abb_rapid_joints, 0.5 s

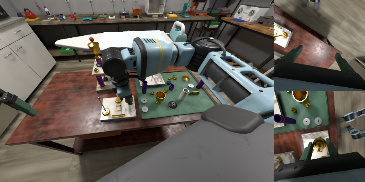R joints 123 27 -90 106 91 -101 4, 464 -116 143, -4 -18 -98, -97 25 -1, 43. L joints 130 54 -80 110 -80 104 -122, 477 265 246, 0 0 -100, 0 100 0, 110. Torso joints 331. Base. Head -26 49. Camera 208 -34 508, 59 -29 -76, -44 -90 0
T_ROB_R: MoveAbsJ [122.6,26.9,-89.6,106.5,90.7,-101.0,4.1], vmax, fine, tool0;
T_ROB_R: g_MoveTo 43.4;
T_ROB_L: MoveAbsJ [129.5,53.6,-79.6,110.3,-80.0,103.7,-121.6], vmax, fine, tool0;
T_ROB_L: g_MoveTo 110.0;
Set_torso [330.6];
Set_base [0.0,0.0,0.0];
Set_head [-25.9,49.2];

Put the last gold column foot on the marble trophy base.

T_ROB_R: MoveAbsJ [123.1,17.5,-105.3,97.6,89.8,-97.5,4.6], vmax, fine, tool0;
T_ROB_R: g_MoveTo 40.4;
T_ROB_L: MoveAbsJ [129.6,53.5,-79.6,110.2,-80.0,103.7,-121.6], vmax, fine, tool0;
Set_base [0.0,-0.2,0.0];
